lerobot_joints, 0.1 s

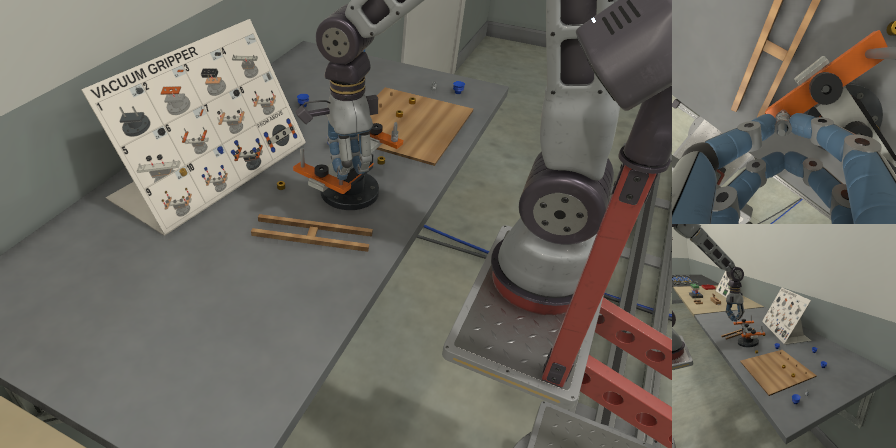R joints -3 6 128 0 49 48, 665 17 134, -4 0 -100, 70 -71 -3, 8, tips 19 -13 146, 18 12 146, -18 6 145, -18 -6 145. Torso joints 379. Base. Camera 270 809 750, 36 -67 -65, -88 -47 0
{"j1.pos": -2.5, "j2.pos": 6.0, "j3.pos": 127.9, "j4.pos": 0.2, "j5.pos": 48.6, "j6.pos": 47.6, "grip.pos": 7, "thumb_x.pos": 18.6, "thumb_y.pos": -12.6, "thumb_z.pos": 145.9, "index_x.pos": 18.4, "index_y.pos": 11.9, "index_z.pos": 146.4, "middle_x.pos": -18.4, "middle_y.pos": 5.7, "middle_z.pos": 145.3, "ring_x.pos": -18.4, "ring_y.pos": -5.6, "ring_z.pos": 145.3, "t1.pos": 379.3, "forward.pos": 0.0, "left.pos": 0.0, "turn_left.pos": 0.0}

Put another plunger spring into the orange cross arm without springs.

{"j1.pos": -2.5, "j2.pos": 6.9, "j3.pos": 128.8, "j4.pos": 0.2, "j5.pos": 46.7, "j6.pos": 47.6, "grip.pos": 0, "thumb_x.pos": 18.6, "thumb_y.pos": -4.0, "thumb_z.pos": 142.2, "index_x.pos": 18.4, "index_y.pos": 0.4, "index_z.pos": 141.9, "middle_x.pos": -18.4, "middle_y.pos": -5.0, "middle_z.pos": 140.1, "ring_x.pos": -18.4, "ring_y.pos": 5.0, "ring_z.pos": 140.1, "t1.pos": 379.3, "forward.pos": 0.0, "left.pos": -0.2, "turn_left.pos": 0.0}
